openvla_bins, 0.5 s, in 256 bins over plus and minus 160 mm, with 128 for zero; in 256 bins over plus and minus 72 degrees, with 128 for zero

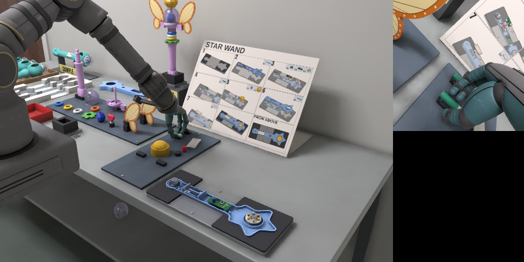R -63 5 1184, 0 90 43, 62 -33 71, 22, tips 13 22 105, 20 56 106, 6 57 105. Base. Camera 527, 0 -90 -43

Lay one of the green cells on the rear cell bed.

128 128 128 128 128 128 0 128 134 128 128 121 128 128 122 128 128 128 128
